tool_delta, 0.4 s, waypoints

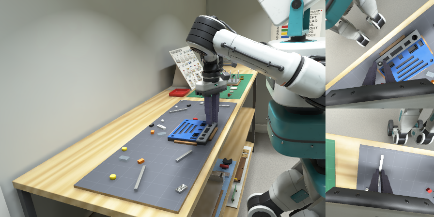R 245 381 1205, 0 100 0, -41 0 -91, 8. L 172 370 943, 0 100 0, -82 0 -57, 23. Base. Camera 408, -3 31 95, 100 8 0

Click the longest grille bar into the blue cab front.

R500500488500500500493 L500500489500500499505 B500500500
